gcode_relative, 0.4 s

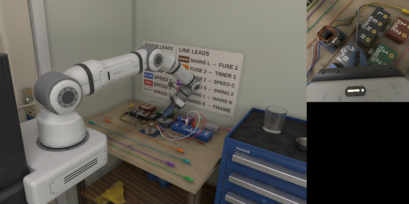R 692 -14 51, -39 47 -79, 77 64 0, 11. Base. Camera -376 -642 602, 78 52 -36, 56 -82 3

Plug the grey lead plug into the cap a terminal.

G91 G1 X0.0 Y0.0 Z0.0 A-0.1 B-0.1 C0.0 S22.9
